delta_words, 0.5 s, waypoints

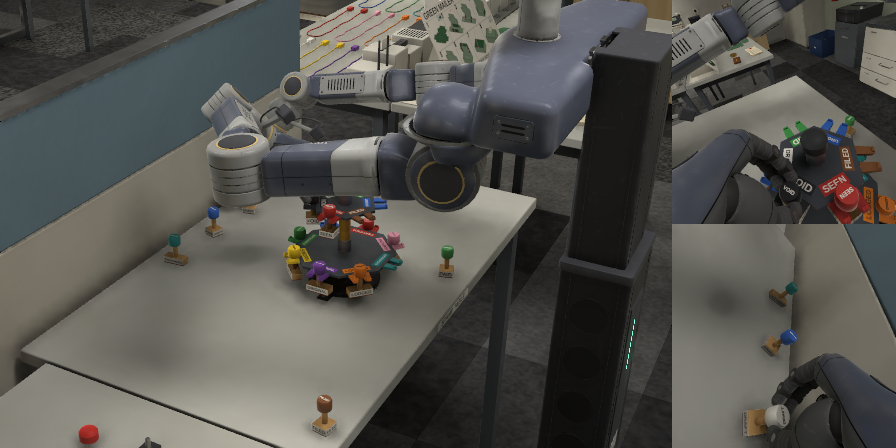R -177 946 1938, -16 97 18, -74 0 -67, 18, tips 15 31 124, 24 64 126, 6 63 125, -10 40 65, -22 39 59. L -37 823 1662, 33 91 -23, -58 1 -82, 17, tips 15 -30 124, 25 -62 126, 6 -62 124, -10 -43 56, -22 -42 51. Base. Camera 1005, 0 47 88, 100 -1 0

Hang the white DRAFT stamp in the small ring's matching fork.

R up 12 tipaway 0 close 15t501509498i499495498m500496498r500500495l501500496 L right 0 close 15t502486496i498508498m500504498r500501500l501501501 B500500500
